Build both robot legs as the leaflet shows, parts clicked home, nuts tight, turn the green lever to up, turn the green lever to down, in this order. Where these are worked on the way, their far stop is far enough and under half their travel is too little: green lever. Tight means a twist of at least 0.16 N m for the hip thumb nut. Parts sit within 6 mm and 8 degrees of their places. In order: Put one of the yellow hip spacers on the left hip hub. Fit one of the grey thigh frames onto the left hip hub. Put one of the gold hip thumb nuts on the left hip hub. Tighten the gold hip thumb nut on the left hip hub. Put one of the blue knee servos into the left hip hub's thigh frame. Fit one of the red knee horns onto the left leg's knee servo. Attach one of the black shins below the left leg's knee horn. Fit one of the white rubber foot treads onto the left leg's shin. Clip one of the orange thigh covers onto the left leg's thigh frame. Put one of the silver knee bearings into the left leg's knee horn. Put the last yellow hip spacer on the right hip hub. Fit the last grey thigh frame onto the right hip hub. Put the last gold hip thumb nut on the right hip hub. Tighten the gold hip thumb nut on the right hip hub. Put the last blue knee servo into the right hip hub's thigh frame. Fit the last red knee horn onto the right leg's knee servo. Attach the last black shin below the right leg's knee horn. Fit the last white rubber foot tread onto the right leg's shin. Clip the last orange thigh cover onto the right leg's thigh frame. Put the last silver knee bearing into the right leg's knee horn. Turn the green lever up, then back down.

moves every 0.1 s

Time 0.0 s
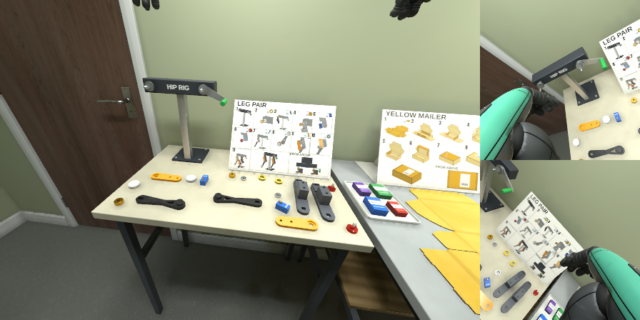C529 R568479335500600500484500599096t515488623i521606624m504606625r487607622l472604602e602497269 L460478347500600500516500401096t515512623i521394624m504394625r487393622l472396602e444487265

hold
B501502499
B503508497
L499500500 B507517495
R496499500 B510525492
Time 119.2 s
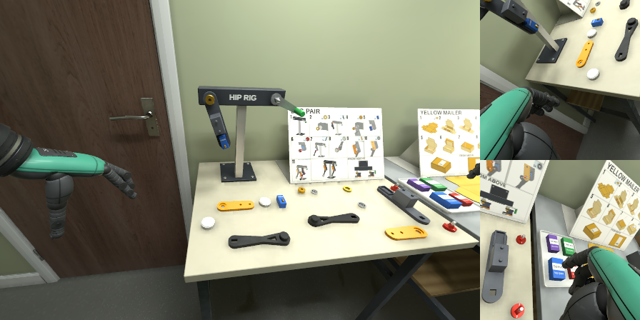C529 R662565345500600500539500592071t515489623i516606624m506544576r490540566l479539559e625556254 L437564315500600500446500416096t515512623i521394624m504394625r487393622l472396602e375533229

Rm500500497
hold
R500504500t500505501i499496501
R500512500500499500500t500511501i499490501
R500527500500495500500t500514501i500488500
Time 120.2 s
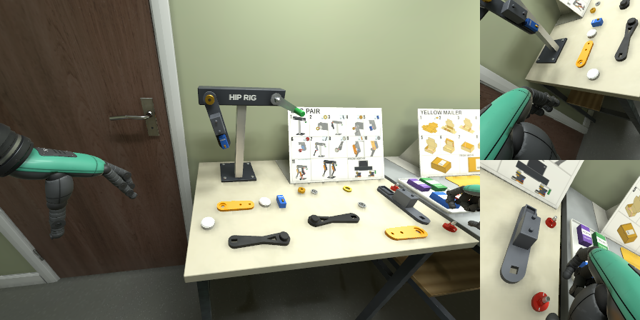C529 R662593345500600500519500598031t516515609i516577609m506544575r490540566l479539559e620571253 L437564315500600500446500416096t515512623i521394624m504394625r487393622l472396602e375533229

R500513499t499506498i500496499m500500499r500500499l500500499
R499505499t500501499i500499499r500500501l500499500
Ri500500499r500500501l500499500
Rt501509497i501492497m500500498r500500499l500500499
Rt500500499i500498499m500500501r501500500l500501500
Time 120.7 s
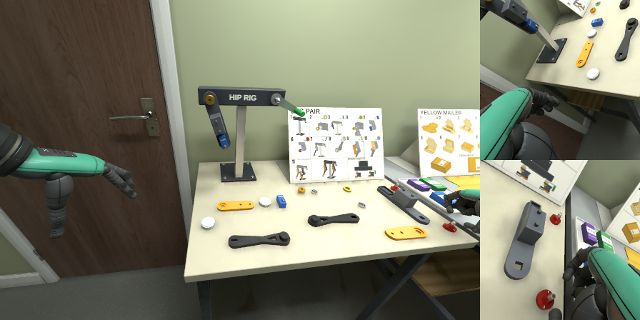C529 R662595345500600500518500598022t516522606i517572607m506544573r490540565l479539559e619572252 L437564315500600500446500416096t515512623i521394624m504394625r487393622l472396602e375533229

R500499500500503500500t500500499i500500499m500500501r501500500
R500499499500508500500r500500501
R499499499500518500500t500499500
R499499499500529500500
R499499499500538500500
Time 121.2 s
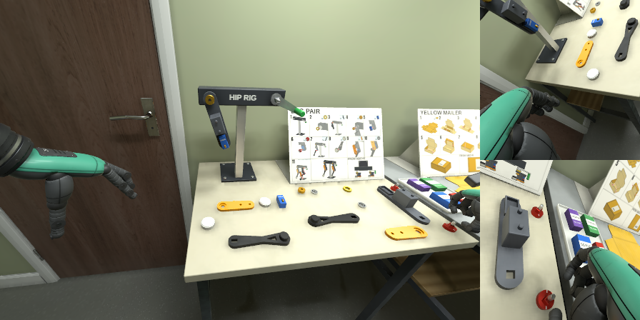C529 R662595344500600500550500587026t516519606i516575607m506544574r490540566l479540559e619575251 L437564315500600500446500416096t515512623i521394624m504394625r487393622l472396602e375533229

R499500498500543500500
R499499499500544500500
R499500499500545500500
R499499499500545500500
R500500499500545500500
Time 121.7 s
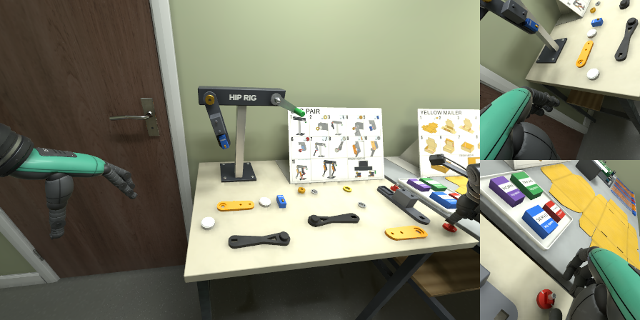C529 R661595344500600501598500521026t516519606i516575607m506544574r490540566l479540559e616574258 L437564315500600500446500416096t515512623i521394624m504394625r487393622l472396602e375533229

R500500499500541500500
R499500499499536500500
R499499499499528500500
R499499499499518500500
R500500499500509500500
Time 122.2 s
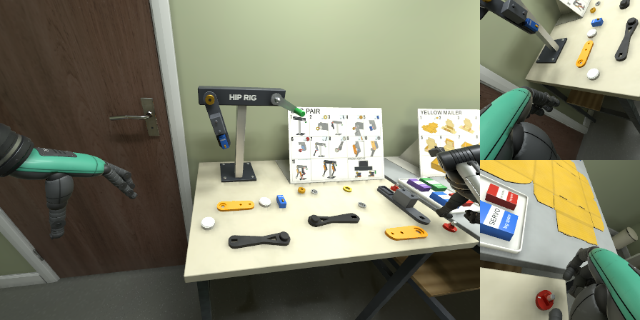C529 R661595343500600500595500469026t516519606i516575607m506544574r490540566l479540559e610570273 L437564315500600500446500416096t515512623i521394624m504394625r487393622l472396602e376533229

R500501500500503500500
R500500500
hold
hold
R499507501
R498514502500501501500
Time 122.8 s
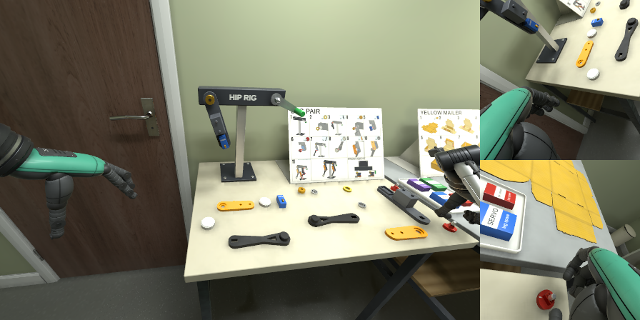C529 R661596344500600500595500468026t516519606i516575607m506544574r490540566l479540559e609570274 L437564315500600500446500416096t515512623i521394624m504394625r487393622l472396602e375533229

R498517501
R499516501500500500500
R500510500
hold
hold
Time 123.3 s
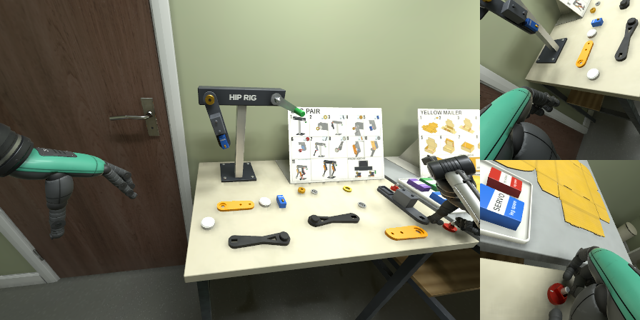C529 R660603344500600500594500467026t516519606i516575607m506544574r490540566l479540559e608572274 L437564315500600500446500416096t515512623i521394624m504394625r487393622l472396602e375533229

hold
R500500500
R500502500
R500504500
R500505500
R500505500
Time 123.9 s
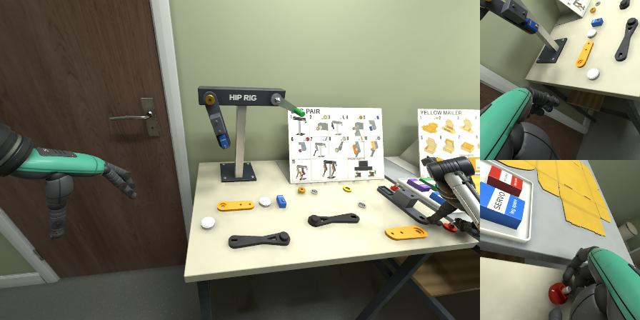C529 R661604344500600500594500467026t516519606i516575607m506544574r490540566l479540559e608573274 L437564315500600500446500416096t515512623i521394624m504394625r487393622l472396602e376533229

R500500500
R500499500
hold
hold
hold
hold
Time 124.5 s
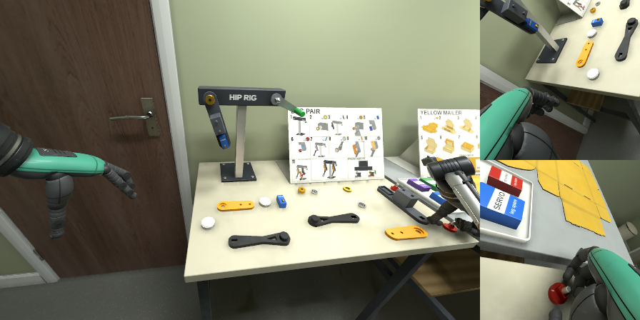C529 R660603344500600500594500467026t516519606i516575607m506544574r490540566l479540559e608573274 L437564315500600500446500416096t515512623i521394624m504394625r487393622l472396602e376533229

Rt501505500i501495500
R500500501
Ri501495500
Ri500495500
hold
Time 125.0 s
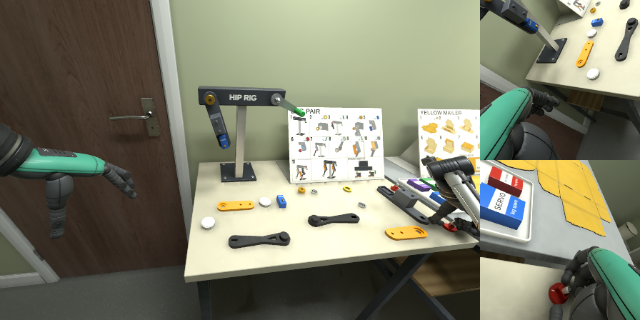C529 R660603344500600500594500467018t517523606i517568607m506544574r490540566l479540559e608573274 L437564315500600500446500416096t515512623i521394624m504394625r487393622l472396602e376533229

Rt500503500i500495501
Rt500503500i500495500
Rt500504500i500498500
Rt501504500i500501500
Rt500501499i500498499
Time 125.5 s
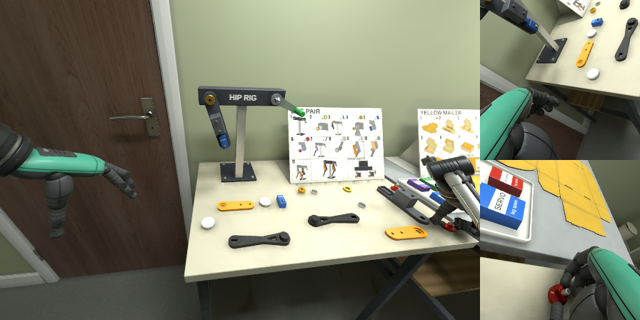C529 R660603344500600500594500467013t517527607i517565608m506544574r490540566l479540559e608573274 L437564315500600500446500416096t515512623i521394624m504394625r487393622l472396602e376533229

R501501500t500504498i501492497m500500498r500500498l500500498
Rt501508496i502488495m500500497r500500497
Rt501510496m500500497r500500497l501500497
Rm500500497r500500497
Rm500500497r500500497l501501498
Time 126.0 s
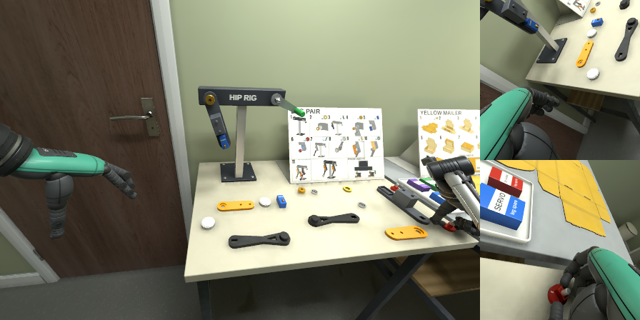C529 R661603344500600500594500467013t517527607i517565608m506544570r490540562l479540556e608573274 L437564315500600500446500416096t515512623i521394624m504394625r487393622l472396602e376533229

Ri502488494m500500497r500500497l500500498
hold
R498498502m500500497r500500497l500500498
R495494506500498500500
R486488509504490500500m500500497r500501497l500501498
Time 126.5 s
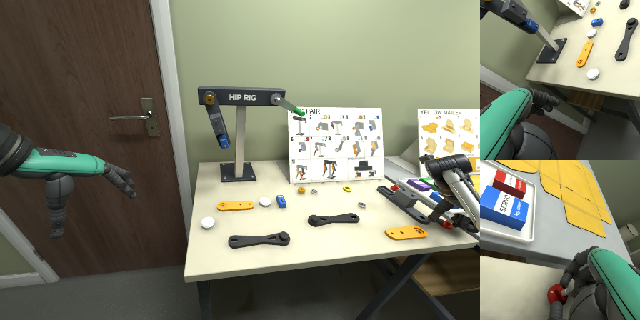C529 R659602346500600501595500470013t518527607i517565608m506544566r490540559l479540553e607572274 L437564315500600500446500416096t515512623i521394624m504394625r487393622l472396602e375533229

R474483509510479500500
R464481507514470499500m500501498l500501498
R454481506515465497500m500501498r499501499
R447482505516464495500
R444482504516464494500
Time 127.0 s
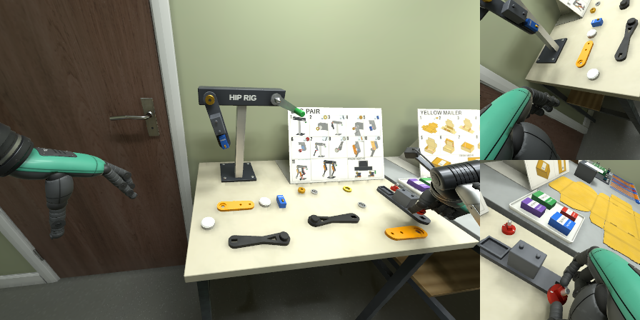C529 R636592351498596526596495528013t518527607i517564608m506545563r490541556l478541551e611584256 L437564315500600500446500416096t515512623i521394624m504394625r487393622l472396602e375533229

R442483503517465492500r500502499
R441484502517466490500
R440485502517467488500
R439486502517468487500e495511469
R440486502517470485500e497506472
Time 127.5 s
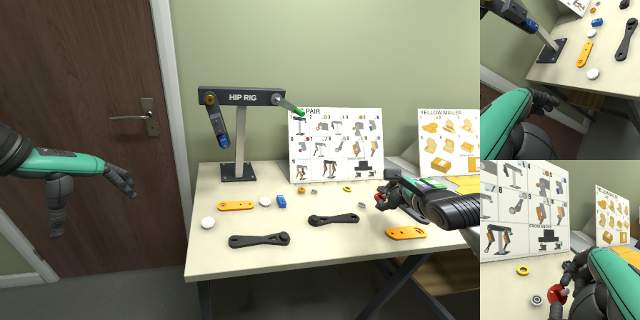C529 R603583353494585552558461571013t518527607i517564608m506545563r490543556l478541551e607593239 L437564315500600500446500416096t515512623i521394624m504394625r487393622l472396602e375533229

R440487502518471483500e499503477
R439487502518472482500e501500482
R438488502518473481500e503497489
R439487502518475480500e505494497
R439489502518476478500
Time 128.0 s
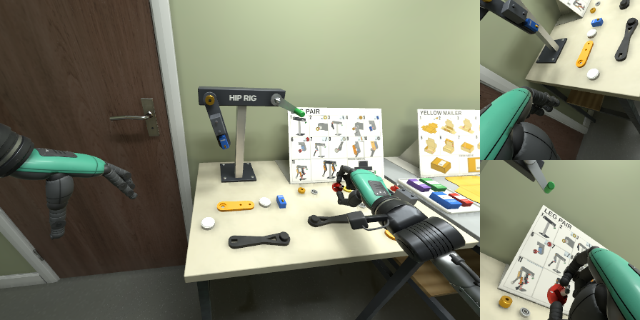C529 R571576355491568573501427568013t518527607i517564608m506545563r490543556l478541551e608593232 L437564315500600500446500416096t515512623i521394624m504394625r487393622l472396602e375533229

R439489502518477476500
R439489503519479475500
R439489504519480474500
R439489504519481473500
R440489505519483471500t499509495
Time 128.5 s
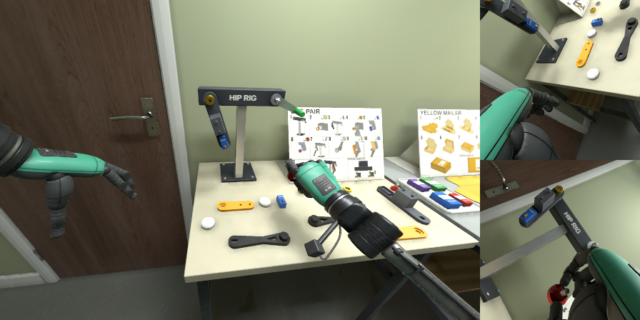C529 R537569358489544589443424531013t518527607i517564608m506545563r490543556l478541551e611588245 L437564315500600500446500416096t515512623i521394624m504394625r487393622l472396602e375533229

R440488506519485470500
R441488508520487469500
R443489509520488468500
R446489510520490467500
R449489513520493466500
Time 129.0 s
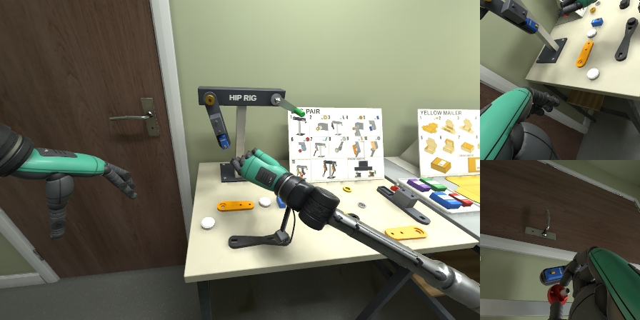C529 R506562363488516598406467494013t517527607i517565608m506545563r490543556l478541551e607576272 L437564315500600500446500416096t515512623i521394624m504394625r487393622l472396602e375533229

R456490515519495468500
R466492515516497473500
R478493514511498481500
R487494513505499491500
R494496510
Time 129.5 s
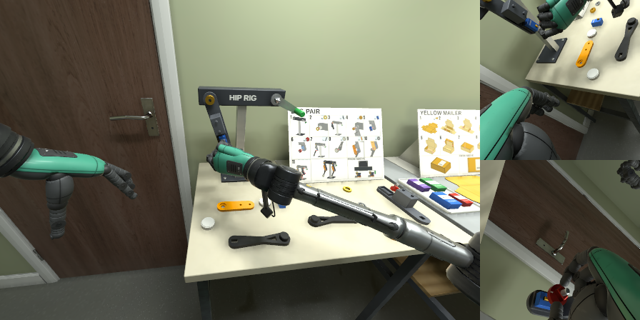C529 R492558371487500599401504487013t517527607i517565608m506545563r490543556l478541551e598563289 L437564315500600500446500416096t515512623i521394624m504394625r487393622l472396602e376533229

hold
hold
R500499500
hold
R499499503499500499500
R498498509498500497500
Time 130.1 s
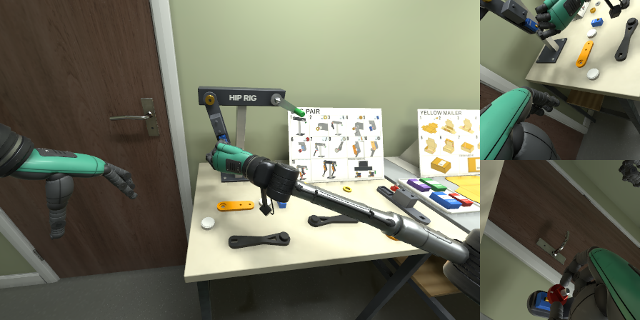C529 R492558372487501599401504487013t517527607i517565608m506545563r490543556l478541551e597562290 L437564315500600500446500416096t515512623i521394624m504394625r487393622l472396602e375533229

R497497511498500497500
R498498510498500498500
R499500507
hold
hold
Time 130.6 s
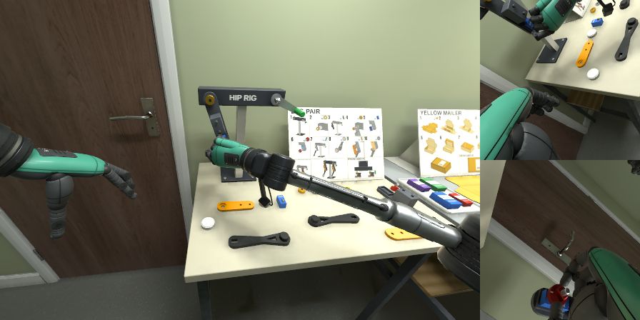C529 R491558376487504599401507487013t517527607i517565608m506545563r490543556l478541551e595558292 L437564315500600500446500416096t515512623i521394624m504394625r487393622l472396602e375533229

hold
R500499500
R500499501501500501500
R500500502
R500500503
R500500504
R500500505
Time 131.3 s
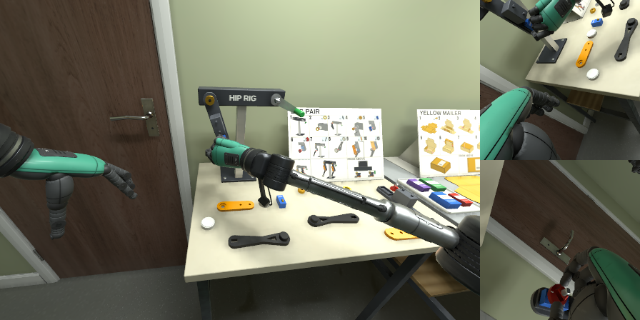C529 R490558377487503599401506487013t517527607i517565608m506545563r490543556l478541551e594559293 L437564315500600500446500416096t515512623i521394624m504394625r487393622l472396602e375533230

R500500500
hold
hold
Rt498509495i502488495
hold
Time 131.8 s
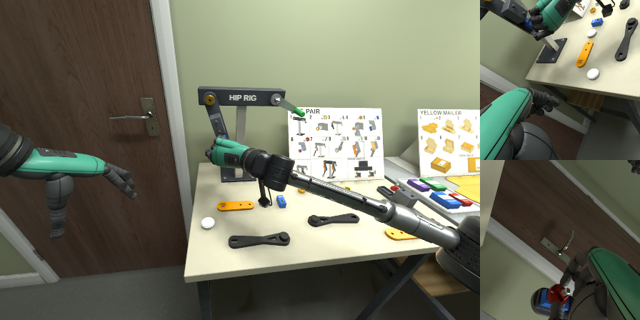C529 R491558377487503599401506487013t517527607i517565608m506545563r490543556l478541551e594559292 L437564315500600500446500416096t515512623i521394624m504394625r487393622l472396602e375533229

hold
R501500500
R501500499
R501500499498502499500
R502501499497504498500
